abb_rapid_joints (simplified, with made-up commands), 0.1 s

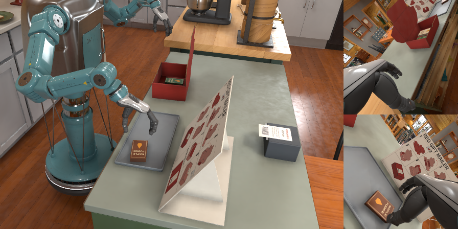R joints 31 61 -2 91 62 -73 -13, 531 -511 106, 3 -14 -99, 98 21 0, 70, tips 15 4 124, 21 89 126, 4 90 125. L joints 6 52 29 131 73 -94 -2, 392 370 142, 0 0 -100, -90 43 0, 75, tips 15 -2 124, 21 -92 126, 4 -92 125. Torso joints 261. Base. Camera 796 -1318 739, -15 82 -56, 98 21 4
T_ROB_R: MoveAbsJ [31.2,61.2,-1.5,91.3,61.7,-73.1,-12.8], v10, fine, tool0;
T_ROB_R: g_MoveTo 70.4;
T_ROB_R: Set_thumb [15.0,4.2,124.5];
T_ROB_R: Set_index [21.1,89.4,125.8];
T_ROB_R: Set_middle [4.3,89.7,125.2];
T_ROB_L: MoveAbsJ [6.2,51.9,29.2,131.1,72.8,-94.1,-2.0], v10, fine, tool0;
T_ROB_L: g_MoveTo 75.0;
T_ROB_L: Set_thumb [15.1,-1.8,124.1];
T_ROB_L: Set_index [20.9,-91.7,125.7];
T_ROB_L: Set_middle [3.7,-91.8,125.0];
Set_torso [260.5];
Set_base [0.0,0.0,0.0];

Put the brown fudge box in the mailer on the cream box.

T_ROB_R: MoveAbsJ [27.3,59.7,-1.2,90.6,60.3,-69.3,-13.5], v200, fine, tool0;
T_ROB_R: g_MoveTo 70.8;
T_ROB_R: Set_thumb [15.1,3.8,124.5];
T_ROB_R: Set_index [21.1,89.6,125.8];
T_ROB_R: Set_middle [4.3,89.9,125.2];
T_ROB_L: Set_middle [3.7,-92.0,125.0];
